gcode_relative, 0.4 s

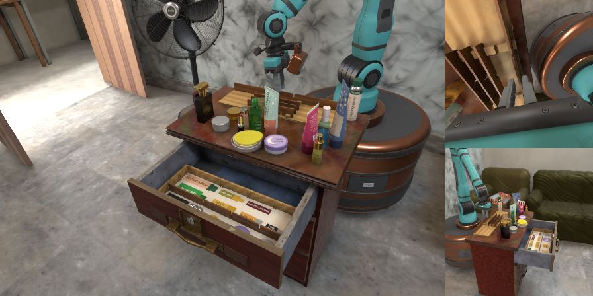R 439 -108 678, -5 16 -99, -96 -29 0, 16. Camera 1217 555 1152, -47 -65 -59, -77 63 -8

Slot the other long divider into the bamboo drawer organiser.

G91 G1 X-0.4 Y0.6 Z-9.3
